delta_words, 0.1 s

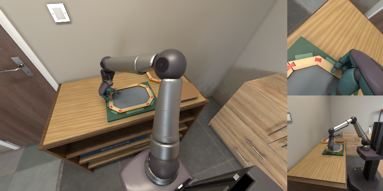R -210 528 472, 33 94 10, -89 34 -29, 47, tips 9 -10 123, 18 59 126, 7 45 63, -10 43 56, -22 41 51. Base. Camera 602, 0 73 68, 100 0 0

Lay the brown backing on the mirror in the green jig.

R right 2 up 17 close 13t506516502i497505499m499499511r500497510l501497509 B500500500
